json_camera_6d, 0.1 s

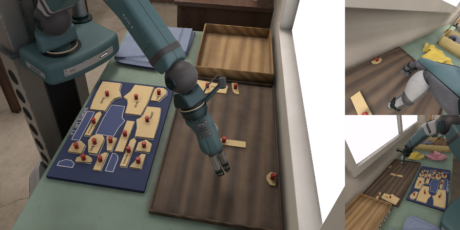R 120 99 881, 32 47 82, 18 82 -54, 80, tips 15 -1 124, 24 94 125, 7 94 125. Base. Camera 738, 0 -74 -67
{"arm": {"position": [0.120, 0.099, 0.881], "rotation": [0.930, -0.322, -0.176, 0.181, 0.820, -0.543], "gripper": 0.080, "thumb": [0.015, -0.001, 0.124], "index": [0.024, 0.094, 0.125], "middle": [0.007, 0.094, 0.125]}, "base": [0.000, 0.000, 0.000]}

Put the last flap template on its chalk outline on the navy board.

{"arm": {"position": [0.167, 0.103, 0.881], "rotation": [0.894, -0.445, -0.056, 0.320, 0.719, -0.617], "gripper": 0.080, "thumb": [0.015, -0.001, 0.124], "index": [0.024, 0.094, 0.125], "middle": [0.006, 0.094, 0.125]}, "base": [0.000, 0.000, 0.000]}
